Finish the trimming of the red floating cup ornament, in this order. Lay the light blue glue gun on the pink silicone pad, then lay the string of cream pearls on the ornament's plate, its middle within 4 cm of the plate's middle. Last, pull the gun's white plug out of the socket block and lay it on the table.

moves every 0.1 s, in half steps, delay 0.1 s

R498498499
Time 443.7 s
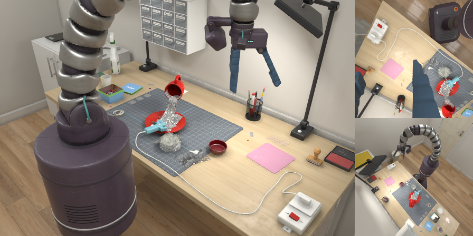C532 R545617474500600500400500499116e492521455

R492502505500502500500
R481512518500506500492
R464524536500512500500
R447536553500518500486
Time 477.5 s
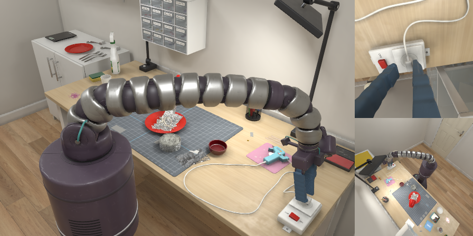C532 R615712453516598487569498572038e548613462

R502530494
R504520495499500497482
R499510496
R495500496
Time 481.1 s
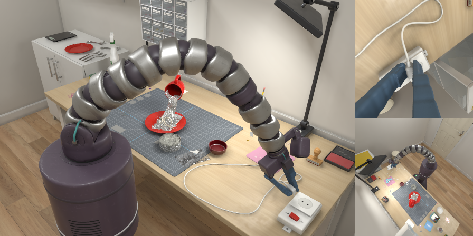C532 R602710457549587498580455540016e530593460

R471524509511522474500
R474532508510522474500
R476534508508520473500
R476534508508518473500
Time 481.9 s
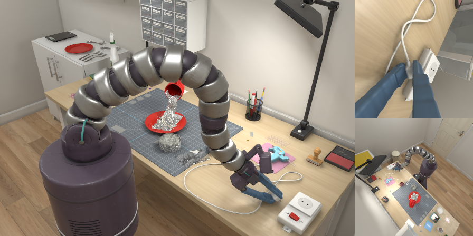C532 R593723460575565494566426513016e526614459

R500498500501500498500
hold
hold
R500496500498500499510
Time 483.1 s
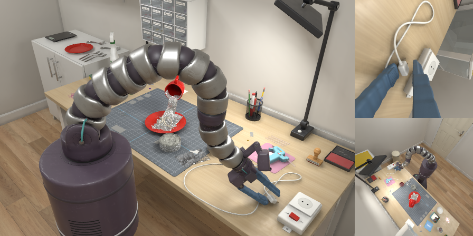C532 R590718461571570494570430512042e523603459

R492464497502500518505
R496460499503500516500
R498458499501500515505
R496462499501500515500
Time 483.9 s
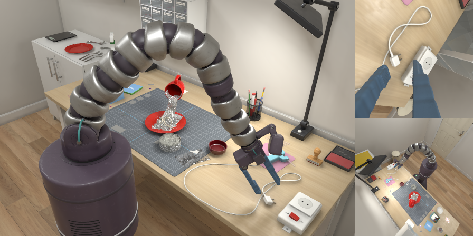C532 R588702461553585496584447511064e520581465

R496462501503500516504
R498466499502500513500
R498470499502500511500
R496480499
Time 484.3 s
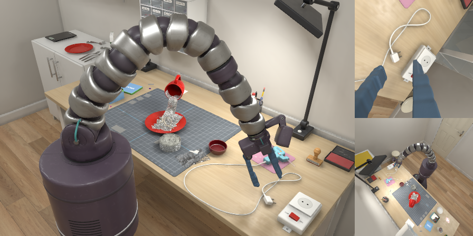C532 R588695461544590496589456510070e519576469

R500490500501498503500
hold
hold
hold
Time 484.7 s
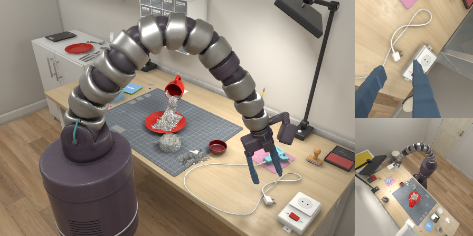C532 R588694461542591497590459510070e519575468

hold
R498496499
hold
hold
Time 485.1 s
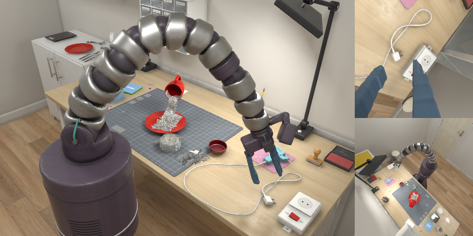C532 R588694461542591497590459511070e519575468

hold
hold
hold
hold
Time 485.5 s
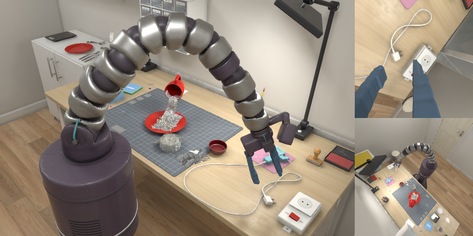C532 R588694461542591497590459511070e519575468

done
